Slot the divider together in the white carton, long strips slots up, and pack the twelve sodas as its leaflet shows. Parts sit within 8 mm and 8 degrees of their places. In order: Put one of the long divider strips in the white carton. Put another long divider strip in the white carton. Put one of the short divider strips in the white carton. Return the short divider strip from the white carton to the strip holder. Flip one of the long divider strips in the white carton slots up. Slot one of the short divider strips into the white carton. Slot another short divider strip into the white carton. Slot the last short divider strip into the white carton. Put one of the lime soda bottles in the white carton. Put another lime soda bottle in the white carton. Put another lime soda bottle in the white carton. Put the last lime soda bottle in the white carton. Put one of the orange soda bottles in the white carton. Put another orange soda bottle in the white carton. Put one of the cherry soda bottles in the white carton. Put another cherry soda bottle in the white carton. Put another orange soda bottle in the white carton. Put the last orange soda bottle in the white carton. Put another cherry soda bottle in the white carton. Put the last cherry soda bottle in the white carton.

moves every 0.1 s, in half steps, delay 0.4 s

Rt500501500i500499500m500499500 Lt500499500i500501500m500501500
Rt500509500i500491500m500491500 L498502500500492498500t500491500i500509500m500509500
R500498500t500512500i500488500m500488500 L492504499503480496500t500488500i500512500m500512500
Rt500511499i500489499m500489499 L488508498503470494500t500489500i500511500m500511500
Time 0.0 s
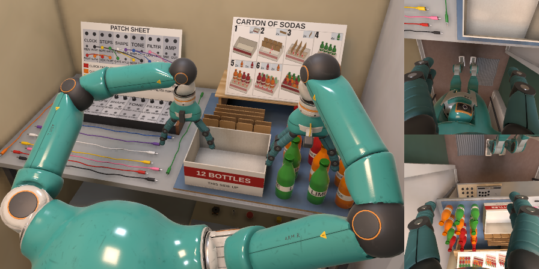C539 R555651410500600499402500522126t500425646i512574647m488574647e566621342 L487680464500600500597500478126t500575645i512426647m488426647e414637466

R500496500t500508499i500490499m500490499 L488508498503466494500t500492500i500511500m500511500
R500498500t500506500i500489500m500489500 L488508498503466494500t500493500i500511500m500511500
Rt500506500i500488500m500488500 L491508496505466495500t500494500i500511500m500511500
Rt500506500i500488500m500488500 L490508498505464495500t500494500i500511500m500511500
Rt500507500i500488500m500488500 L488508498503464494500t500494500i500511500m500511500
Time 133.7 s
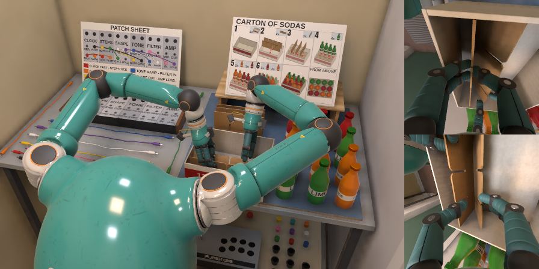C539 R533712481478587455524549584029t500484645i512520647m488540647e579658439 L505715478529594483530508595000t500507643i512493645m488494646e417656509

R505508497500506510500
hold
R501506496500500502500
hold
hold
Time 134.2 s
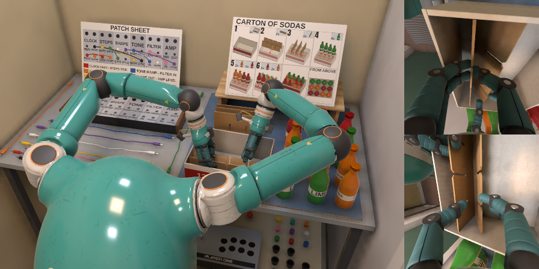C539 R534712480463584461524549584029t500484645i512520647m488540647e582659433 L505715478529594483530508595000t500507643i512493645m488494646e417656509

R502506498499502504500
R502508498501504508500
R503508496502506511500
R503508494501508514500
R503508494503508517500
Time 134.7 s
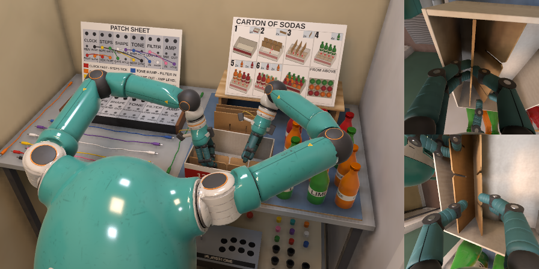C539 R534712480461584463524549584029t500484645i512520647m488540647e582659432 L505715478529594483530508595000t500507643i512493645m488494646e417656509

R503510496503508517500
R503510496503510517500
R503510494503510517500
R501508494503508519500
R501508494503508517500
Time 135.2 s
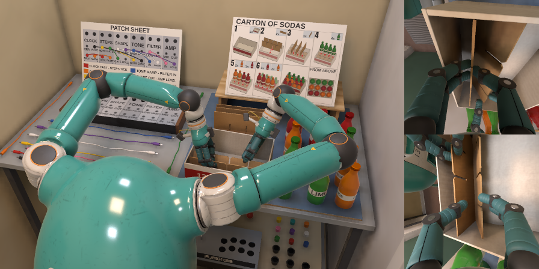C539 R534713480449580468524549584028t500484645i512520647m488540647e584660426 L505715478529594483530508595000t500507643i512493645m488494646e417656509

R501510496504508513500
R500508498502504511500
hold
R500506498
hold
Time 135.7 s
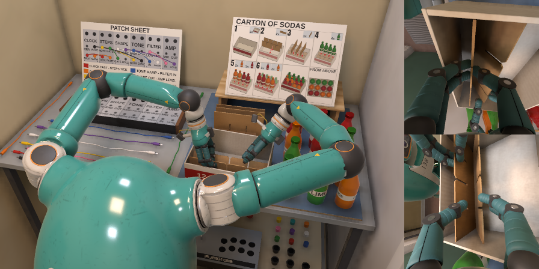C539 R534713479434572477524549584028t500484645i512520647m488540647e586661419 L505715478529594483530508595000t500507643i512493645m488494646e417656509

hold
Ri500511501m500491500
Ri500513501
Ri500512500
Ri500511499m500496500
Ri500511499m500495500
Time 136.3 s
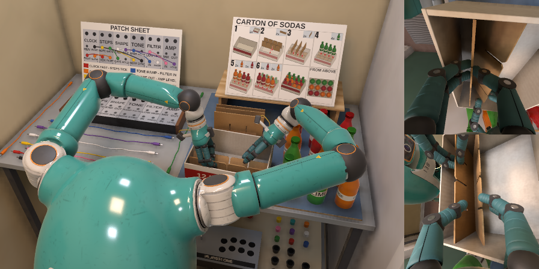C539 R534713479431570479523549584029t500484645i512520647m488540647e586661419 L505715478529594483530508595000t500507643i512493645m488494646e417656509

Ri500502500m500498500
Ri500497500
Rm500501500
Ri500497500
hold
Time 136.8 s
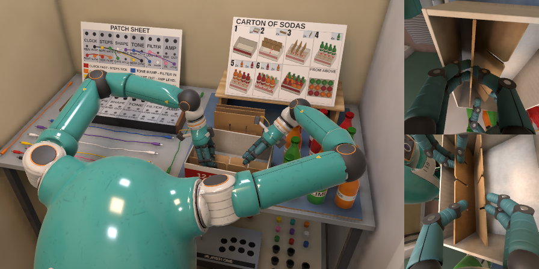C539 R534714479432570478523549584033t500484645i512537646m488531647e586661419 L505715478529594483530508595000t500507643i512493645m488494646e417656509

hold
R500504500499498496500
R498504500496494489500e496492513
R494504501493490484500
R491504504493488481500
R491506506492488478500
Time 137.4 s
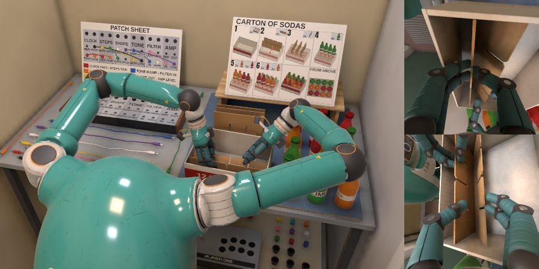C539 R534714479432570478523549584031t500484645i512533647m488531647e586661419 L506715478529594483530508595000t500507643i512493645m488494646e417656509

R491502506492486476500
R489502506492486476500
R487502506492486476500
R487504506492486476500
R486504508492486476500
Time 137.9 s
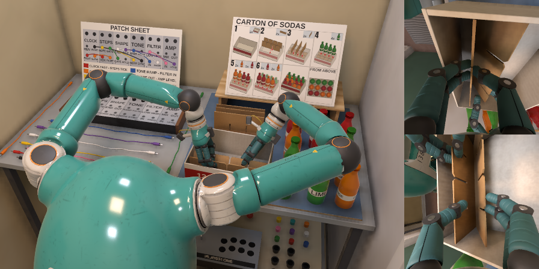C539 R532715479448578467523550583031t500484645i512533647m488531647e584660428 L506715478529594483530508595000t500507643i512493645m488494646e417656509

R485504505492486478500
R487504504492488478500
R491502504493490482500
R493502505494492487500e483490525
hold
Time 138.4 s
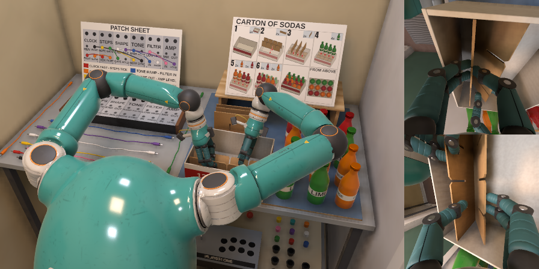C539 R529716480472585456523551583031t500484645i512533647m488531647e578660441 L505715478529594483530508595000t500507643i512493645m488494646e417655509

hold
hold
hold
hold
R500502500
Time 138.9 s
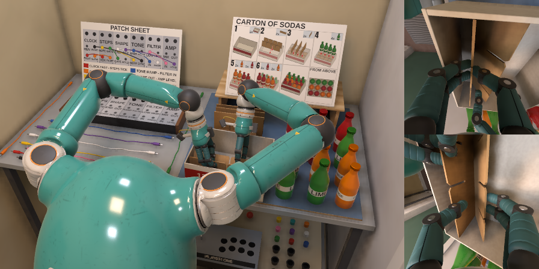C539 R527716481486585450524552582031t500484645i512533647m488531647e575659446 L505715478529594483530508595000t500507643i512493645m488494646e417656509

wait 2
R502502502
hold
Rt500503500i500496500m500495500
R502504502t500504500i500495500
R503504505t500504500i500495500m500495500
R503504507t500504500i500495500m500495500
R503504507t500504500i500495500m500495500
R503506505t500504500i500495500m500495500
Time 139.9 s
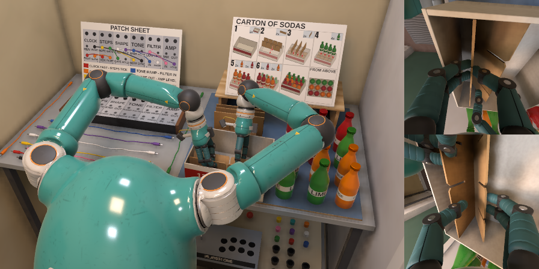C539 R527716481485585450524552582027t500486645i512531647m488529647e575659447 L506715478529594483530508595000t500507643i512493645m488494646e417656509

R503506505t500504500i500495500m500495500
R503504507t500504500i500495500m500495500
R503504507i500495500m500495500
R501506504t500501500i500495500m500494500
R501506504i500495500m500494500
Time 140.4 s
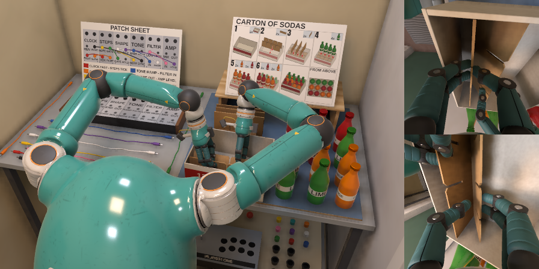C539 R528718482485585450524552582014t500492645i512524647m488522647e575660447 L506715478529594483530508595000t500507643i512493645m488494646e417656509

Ri500495500m500494500
Ri500495500m500494500
R502500502i500495500m500497500
Ri500495500m500500499
Ri500495500
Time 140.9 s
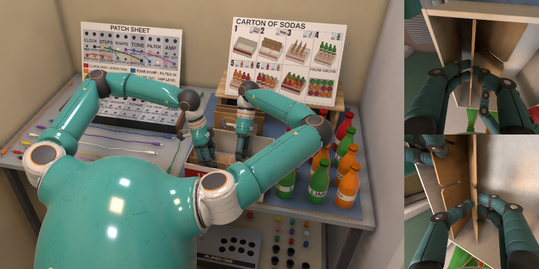C539 R528719483485585450524552582004t500495645i512517647m488514647e574660448 L506715478529594483530508595000t500507643i512493645m488494646e417656509

Ri500499500m500498499
Rt500508496i500494497m500492497
Rt500516492i500488494m500486495
Rt500521488i500484492m500483493
Ri500485493
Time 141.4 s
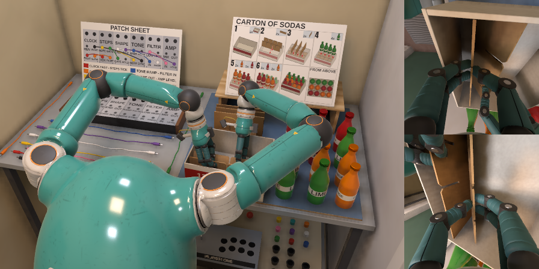C539 R528718483485585450524552582001t500494646i512511647m488512647e574660448 L506715478529594483530508595000t500507643i512493645m488494646e417656509

Rt500519489
R504496503504500499500
R505492507509500497500
R506490513515500497500
R507490519523500494500
R508490524530500491500
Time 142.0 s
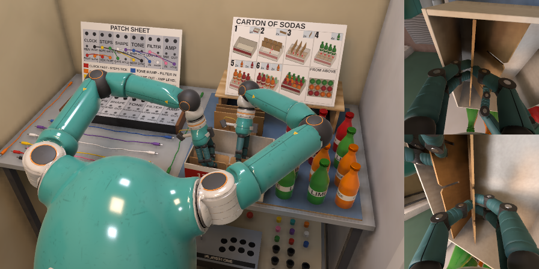C539 R528718483486586451524551583000t500496645i512510646m488510646e574660448 L506715478529594483530508595000t500507643i512493645m488494646e417656509

R508490524532502490500
R508492524534502490500 L498518500
R508494524534500490500 L498512500
R508496522534500492500 L498504500
R507498519532502492500 L498498500
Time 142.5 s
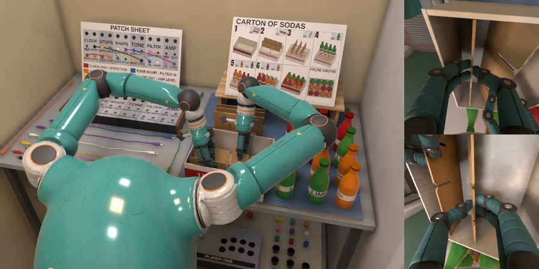C539 R529716488491595469526532591000t500496645i512510646m488510646e576656443 L506715478529594483530508595000t500507643i512493645m488494646e417656509

R505500515524502492500 L500496502504500501500
R502500511515500495500 L503494505509500497500
R501500506509500497500 L503496507511500496500
L503500509513500496500
L502502511513500496500
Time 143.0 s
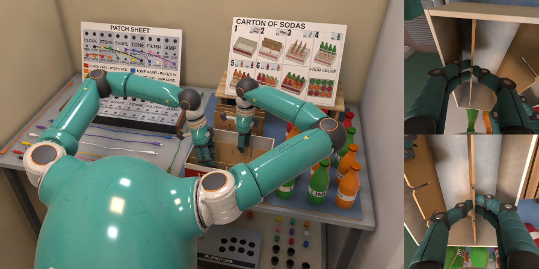C539 R532714495499600500529500596000t500496645i512510646m488510646e579654436 L505715478528594483530508595000t500507644i512493645m488494646e417655509

L503502509513500496500
L503500509513500496500
L503500507511500496500
L501502504
R500502500
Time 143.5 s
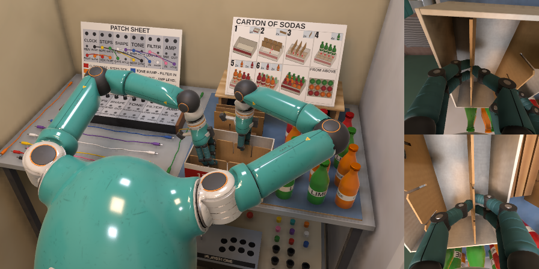C539 R532714496501600505529495596000t500496645i512510646m488510646e580654436 L506714480531595493530497595000t500507644i512493645m488494646e417652508

hold
hold
L500500502498504502500
L500500502493506503500
L500502502494504501500
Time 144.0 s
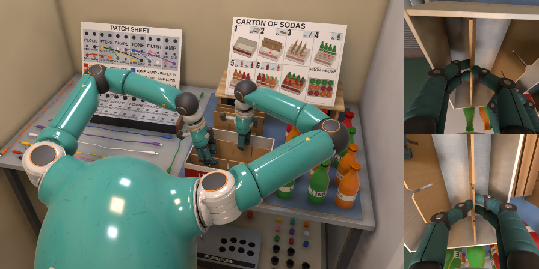C539 R532714496501600505529495596000t500496645i512510646m488510646e580654436 L507714482533594499530490595000t500507644i512493645m488494646e417650508

L500504502496504501500e498502502
Re500496498 L500504500
L500504500
hold
hold
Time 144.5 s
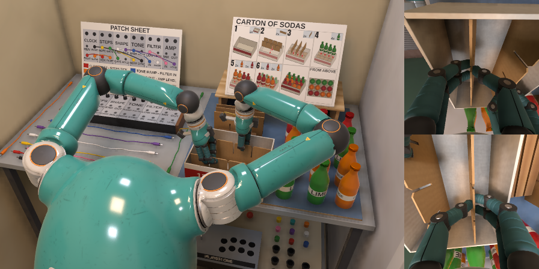C539 R532715496501600505529495596000t500496645i512510646m488510646e580655436 L506715482532595494534494594000t500507644i512493645m488494646e417652508

hold
L500502502t500483491i500514493m500515493
Lt500494497i500505498m500505498
L499502504502500502500t500501500i500499500m500499500
L497502506504498503500t500502500i500498500m500498500
L495504507505498505500t500503500i500497500m500497500
L493502507507498505500t500504500i500496500m500496500
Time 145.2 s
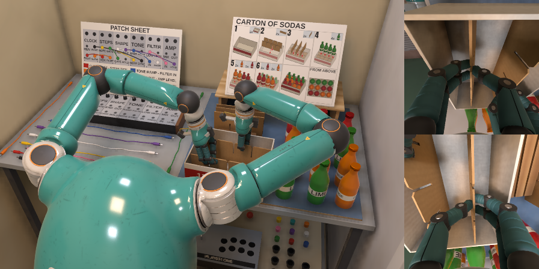C539 R532715496501600505529495596000t500496645i512510646m488510646e580654436 L506715482532595494534494594000t500507644i512493645m488494646e417651508

L493500507507498505500t500513501i500488501m500486500
L493502507509498506500t500521501i500480501m500479500
L493502507509496506500t500519501i500481500m500480500
L493500507507496505500i500487500
L492500509507498505500
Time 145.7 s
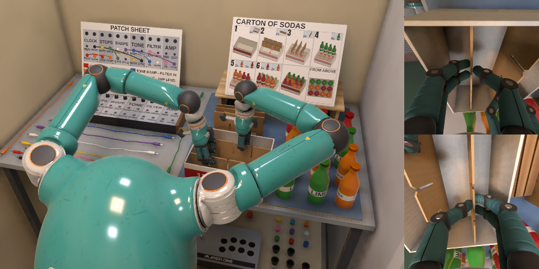C539 R532715496501600505529495596000t500496645i512510646m488510646e580654436 L505715484528596499533491594007t500512644i512489646m488489646e418649507

L492500509509498506500t500502500
L491500506509498506500
L491502506509498506500
L493502507507496505500
L493500507507496505500
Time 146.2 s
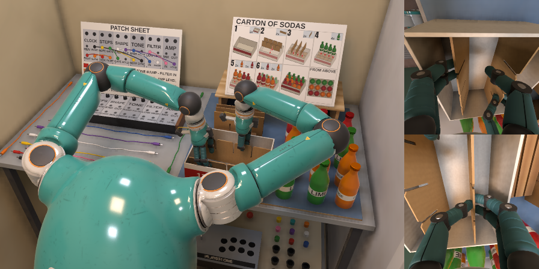C539 R532715496501600505529495596000t500496645i512510646m488510646e580654436 L503716486523597507531486594048t500533645i512468647m488468646e419646506

L492500509509498506500
L490500508509498506500
L491500506507498505500
R500500498i500486494m500483492 L491500504507498505500
R497500491504498499500 L491500504509496506500
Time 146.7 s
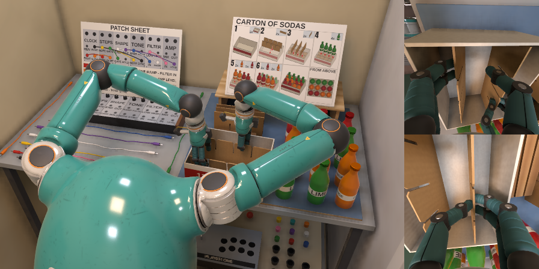C539 R532715496501600505529495596000t500496645i512510646m488510646e580654436 L500716488518597515529480593049t500534645i512468647m488467646e421644504

R497502485509498497500 L491500504509496506500
R495502481513498496500 L491500504509498508500
R493502481513498496500 L493500505507498505500
R495504485509498497500 L497500504504498503500
R497504491504500499500 L498500502
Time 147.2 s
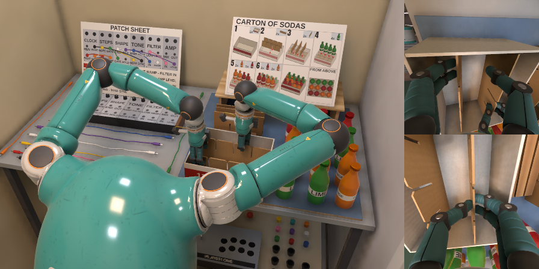C539 R532715495502600508528492596000t500496645i512510646m488510646e580653434 L498716490512596523528474592049t500534645i512468647m488467646e423641503

R498504498
R500504500
R500504500
hold
hold
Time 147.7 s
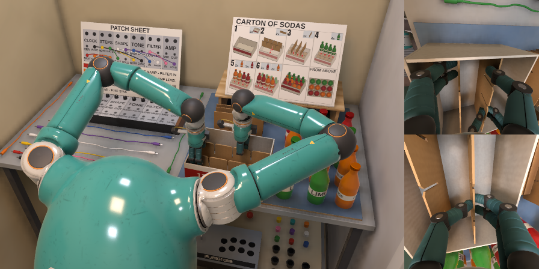C539 R530715491504599516527484595000t500496645i512510646m488510646e582653430 L496716491509596527528471592049t500534645i512468647m488467646e424640502

R500502500t500510495i500493497m500491496
Rt500499500i500499500m500499500
R500500500t500498500i500501500m500501500
Rt500498500i500503500m500503500
Rt500497500i500504500m500504500
R500498500t500492500i500505500m500505500
R500488498i500503500
R499476496i500499500m500500501
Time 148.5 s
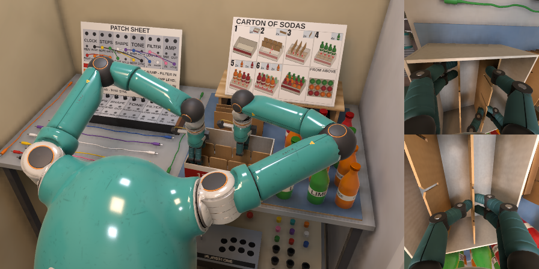C539 R530715491504599516527484595002t500493645i512512647m488511646e582653430 L496716491509596527528471592049t500534645i512468647m488467646e424640502

R499466494i500499500m500499500
R499460496500502500500t500499500
R500454502500512500500
R501452508500524502500e491478506
R503466515498542502500
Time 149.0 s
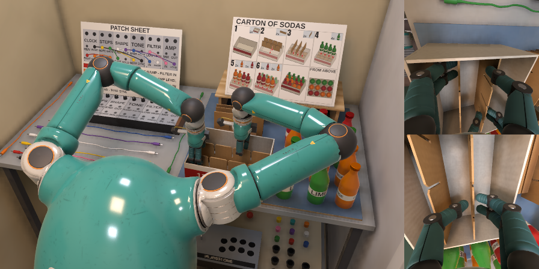C539 R530711490504599516527484595013t500485645i512515647m488515647e582652429 L496716491509596527528471592049t500534645i512468647m488467646e424640502

R507484519498560502500
R508498524497566504500
R510500526497566504500
R511502528498566502500
R511502530498568502500e485496530
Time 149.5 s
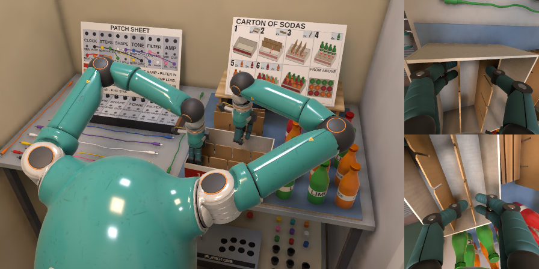C539 R531701493507599513555485582013t500485645i512515646m488514646e579648432 L496716491509596527528471592049t500534645i512468647m488467646e424640502

R512502533499568504500e483492527
R514500537501566504500
R513500539499566504500
R515502539499568504500
R517502542502568502500
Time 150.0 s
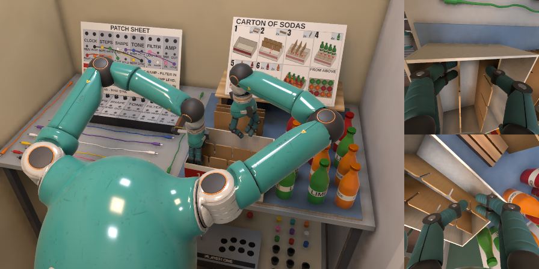C539 R535701502510599504596489527013t500485645i512515646m488514646e575647440 L496716491509596527528471592049t500534645i512468647m488467646e424640502

R517502544502566502500
R517502544502566502500
R518502546502566502500
R518502546502566502500e477496526
R519502544504566503500
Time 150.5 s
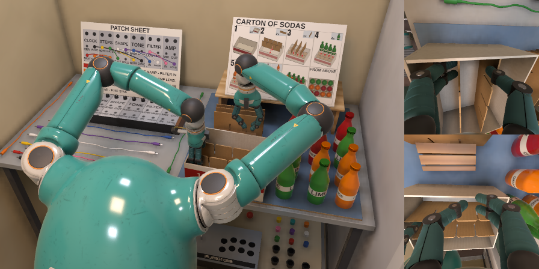C539 R538702512508600498595492470013t500485645i512515646m488514646e571649449 L496716491509596527528471592049t500534645i512468647m488467646e424640502

R517500544504568503500
R517502542504566503500
R517502542504566501500
R515504539504566501500
R512508535504568501500
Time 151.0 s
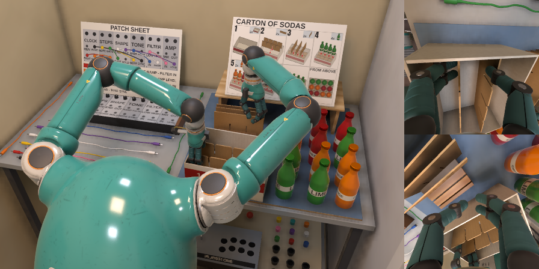C539 R543702525503600496558495419013t500485645i512515646m488514646e564649456 L496716491509596527528471592049t500534645i512468647m488467646e424640502

R511514528504566501500
R509516520504556499500
R506514513502542498500
R503508507502522500500
hold
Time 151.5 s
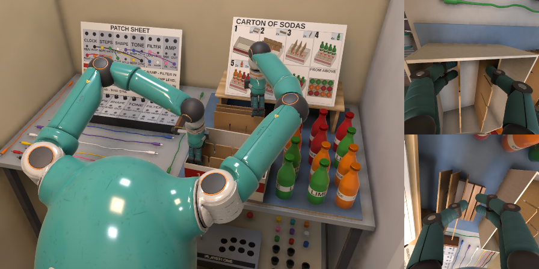C539 R547704535500600498498498400013t500485645i512515646m488514646e559651462 L496716491509596527528471592049t500534645i512468647m488467646e424640502

R500500500500502500500
hold
hold
hold
hold
